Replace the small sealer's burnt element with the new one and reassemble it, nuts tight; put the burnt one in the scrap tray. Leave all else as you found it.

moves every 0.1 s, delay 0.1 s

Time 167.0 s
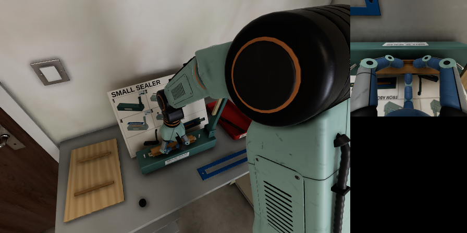C545 R495641348500600501401500513025t500479632i517509632m481510632e527521291

R501501500503500502500
R501501499503500501500
R500501499504500501500
R500501499504500502500
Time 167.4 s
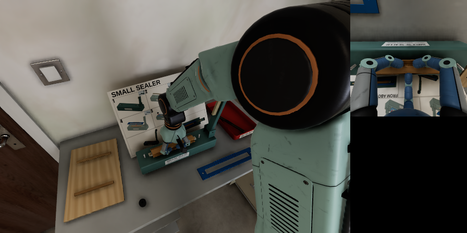C545 R495641348497600506401497512025t500479632i517508631m481511632e528520289

R500501499503500502500
R500501500503500502500i497501499m504497498
R500503500
R500503500
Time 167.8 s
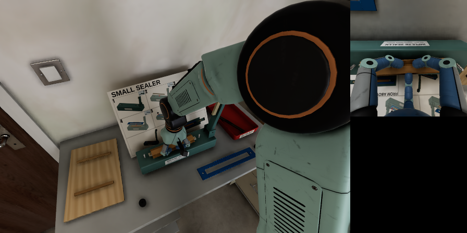C545 R495642348495599511401493512024t500480631i517508631m482511632e528519287

R500502500
R500502500
R500501501
hold
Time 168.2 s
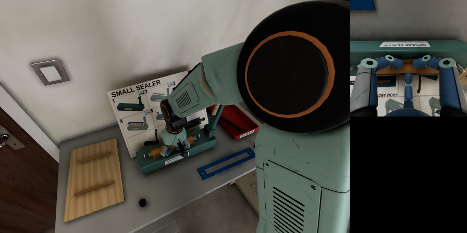C545 R495643348494599511401493512024t500480632i517508631m481510632e528519288

R499500502
hold
R500501501498500499500
R500501500497500498500m504497497
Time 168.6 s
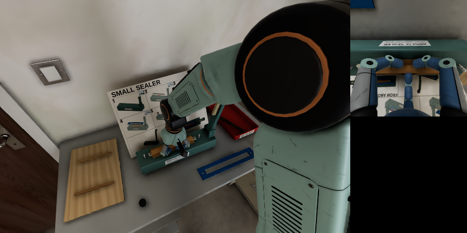C545 R495643349494599511401493512024t500480632i517508631m481510632e528519288

Ri497502499
R500500500499500500500i497502500
hold
Ri497500499m505498498
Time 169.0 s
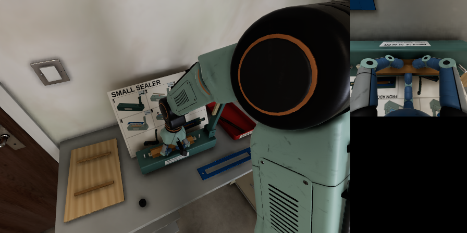C545 R495643349496600508401495512024t500480632i516508631m481510632e527520290

hold
hold
hold
R500501501
hold
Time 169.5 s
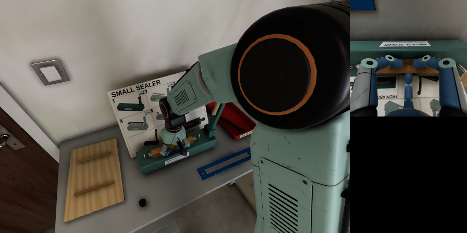C545 R495643349496600508401495512024t500480631i516508631m481511632e527520290

hold
R500500500i498501499m504497498
Rt500500501i499501500m503498499
hold
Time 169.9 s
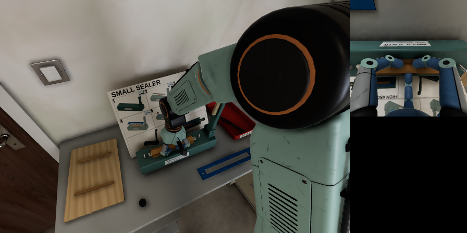C545 R495643349496600508401495512024t500480631i516508631m481511632e527520290

R500501500499500499500
Rt500500499
R500501500499500499500
hold
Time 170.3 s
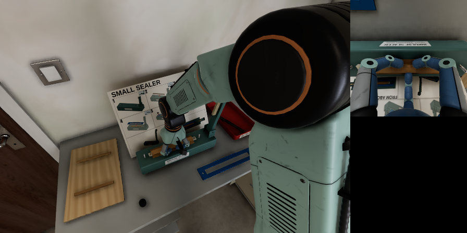C545 R495643349497600507401496512024t500480632i517508631m481511632e527520290

R500501500498500500500m504497498
R500501500498500500500
R500501500499500499500
R500500500499500499500
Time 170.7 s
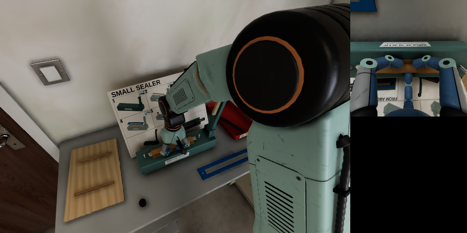C545 R495644349497600505401497512024t500479631i516508631m481510632e527521291

R500500500t500502500i497500499m505497498
R500501500498500499500
hold
R500500500501500500500
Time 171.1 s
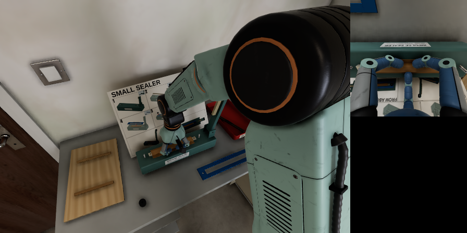C545 R495644349499600503401498512024t500480632i516508631m482510632e526521292

R500500500501500501500t500502499m505497497
Rm505497497
hold
hold
hold
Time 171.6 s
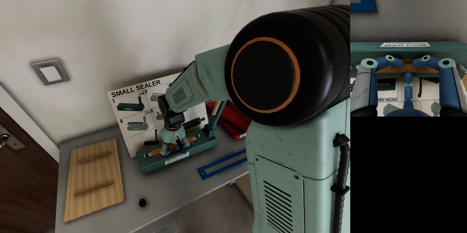C545 R495643349498600504401497512024t500480632i516508632m482510632e526521292

Rt500501500i498500500m503498499
Rt500500499i499500500m501500500
Rt500498500i502501500m498501500
Rt500495500i504502500m496502500
Rt500496500
Ri504503500m498501500
Rt500499500
Ri502502501
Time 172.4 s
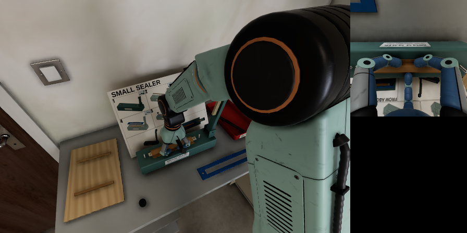C545 R495644349498600504401497512032t500475632i520510632m478512632e526521292

R500497500t500500501m500501500
R500491500t500500501i500501501
R500486500i500501500
R500483500
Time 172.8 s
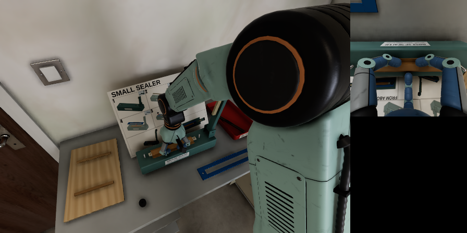C545 R495642349498600504401497512034t500475632i522512633m478513632e527521290

R500483500
R500485500
R500490500
hold
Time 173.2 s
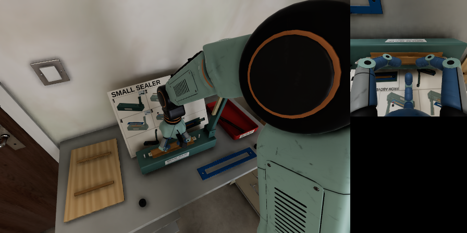C545 R495635349498600504401497512034t500475633i522512632m478513632e529518287

hold
hold
Rt500498502i502501502m498501502
Rt500486510i512507510m488507510
Rt500466516i530518516m470517516
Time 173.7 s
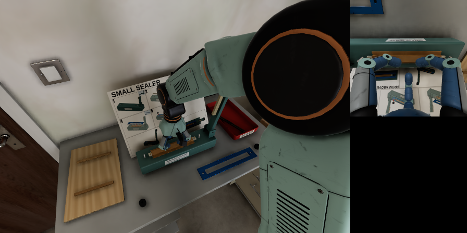C545 R495634349498600504401497512035t500474633i522513633m478513633e529518286

Rt500453511i540523512m460523512
Rt500463504i536521504m465520504
Rt500476498i522513498m478512498
hold
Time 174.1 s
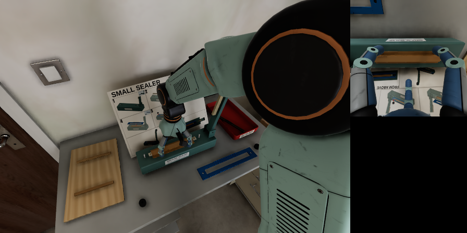C545 R495634349498600504401497512126t500429649i561535649m439535649e529518286

Rm496502499
hold
R502495500t500512500i490494500m510495500
R505486499499499499500m511494500
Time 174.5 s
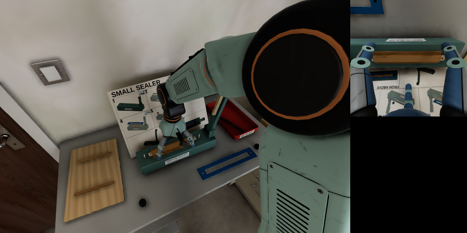C545 R495634349498600504401497512142t500418647i571541647m429541647e529518286

R516486496499498498500t500511499i491495499m509495499
R532494493500495497500t500507499i492495499m508495499
R543501491500493496500t500505500i491494500m509495500
R548504490499492496500t500505500i490494500m510494500
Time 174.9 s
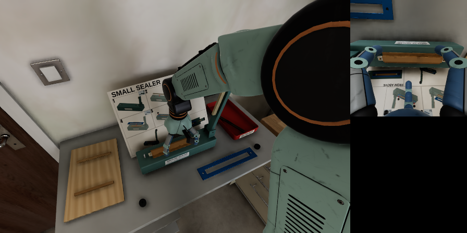C545 R503629347500600503400500508119t500433647i558534647m442534647e533516282

R549505489499492495500t500505500i490494500m510494500
R550505489500492495500t500507500i490494500m510494500
R550504489500492495500t500508500i490494500m510494500
R550504489499492495500t500508500i491495500m509495500
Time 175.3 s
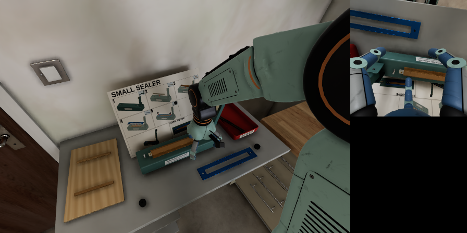C545 R524631342506600503400506496095t500440647i546526647m454527647e538513276

R551505491499492494500t500508500i496498500m504498500
R551505496500492494500t500509500i497498500m504498500
R549506503500493495500t500509500i498499500m502499500
R545508510500494496500t500501499i495497499m505497499
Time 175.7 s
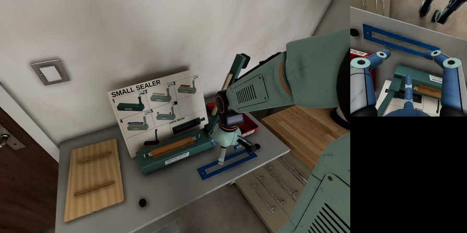C545 R546633338512599503402512484077t500450647i539522647m461522647e542512273

R536510512500495496500t500504499i491495498m508495498
R520512509500497497500t500502500i498499500m502499500
R509511505t500507500i496498500m504498500
R504506502t500502501i505503501m496503501
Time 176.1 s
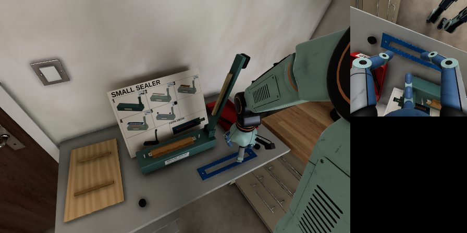C545 R561637342516599504404516477063t500456646i532518646m467519646e544514279

R502503500500500499500
hold
Rt500499500m498501500
hold
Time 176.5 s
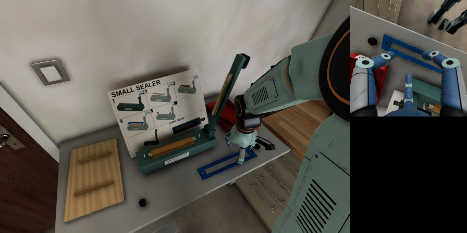C545 R562639342517599504404517476068t500458647i536521646m464521647e544514281

hold
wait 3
R499509501
R499519501500501500500
R499526500
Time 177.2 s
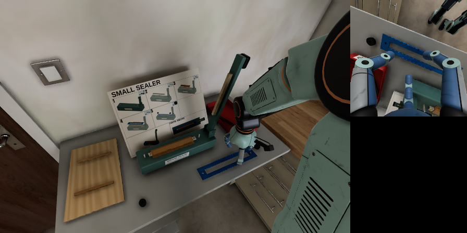C545 R562642343517599504404517477069t500457647i537521646m463521646e544515283

R499528500500501500500
R499525499
R499517500
R500509500
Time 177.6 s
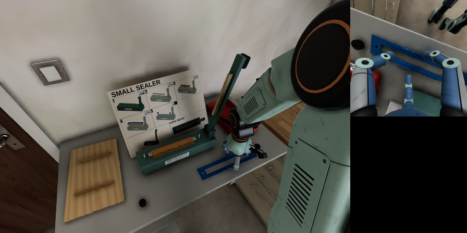C545 R562653342517599503404517478069t500457647i537521646m463521646e545519292

R500503500
hold
hold
R500501500
R500502500
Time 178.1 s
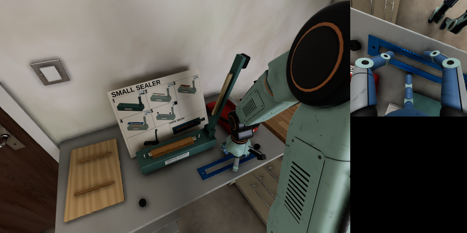C545 R562654342517599503404517478069t500457647i537521646m463521646e545520294

R500504500
R500504500
R500500500
hold
hold
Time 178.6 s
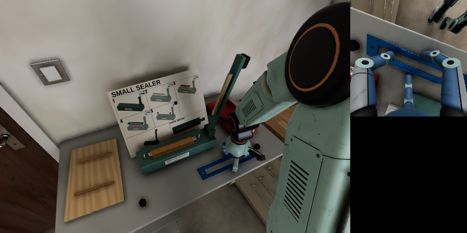C545 R562655342517599503404517478069t500457647i537521646m463521646e545520294

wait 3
R500500499500501501500t500503500i498499500m501499501
Rt500512500i490494500m510494500
R500500499t500513500i490494500
Rt500511500i493496500m511494500
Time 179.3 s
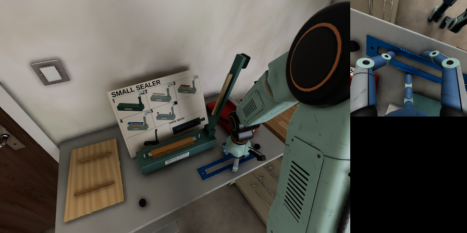C545 R562655342516599503404516479063t500461647i535520647m465520647e545520294

Rt500499499i497500499m503499499
Rt500499499i494499498m505498498
Rt500499499
Rt500501499
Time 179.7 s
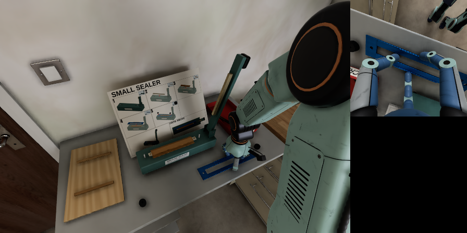C545 R562655342516599503404516479052t500468646i532517647m469516647e545520294

Rt500504499i492497498m508497498
Rt500504499
R501500500500500501500
R501500501500500502500t500502499i491497498m508497498
R501500501499500503500t500503500i490497498m509496498
